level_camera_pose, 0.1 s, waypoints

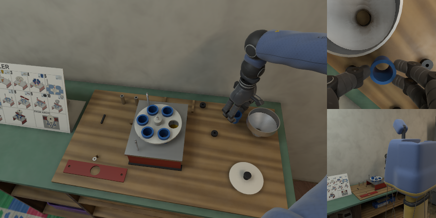R 281 820 599, 0 100 0, -84 0 -54, 38, tips 0 -30 176, 15 31 177, -15 30 178. Camera 907, -3 79 61, 100 4 0
R570705400500600500416500446038t500500500i500500500m500500500

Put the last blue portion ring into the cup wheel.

R566702398500600500416500446023t500516495i500487496m500486496
